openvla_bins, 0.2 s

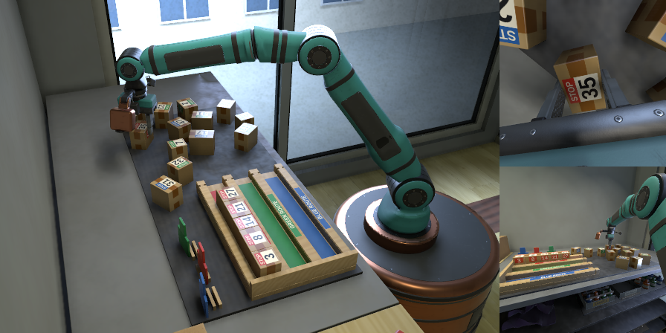R -351 -119 1581, 0 83 56, 99 9 -13, 49. Camera 852, 0 -83 -56

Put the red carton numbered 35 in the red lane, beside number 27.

128 123 125 129 128 128 108
